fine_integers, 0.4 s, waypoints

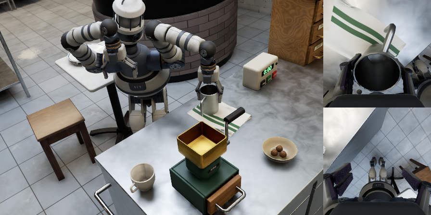R 343 10 188, 0 0 -100, 0 -100 0, 120. L 357 392 73, 0 0 -100, -14 -99 0, 78. Camera 1461 402 861, -79 -16 -60, -11 99 -12
34335,1040,18827,-31405,27,18,11996,35676,39185,7296,-31302,2184,63,7831

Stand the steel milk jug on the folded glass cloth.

34323,1021,18831,-31404,28,17,12000,35727,39121,7080,-31301,2180,-33,12000
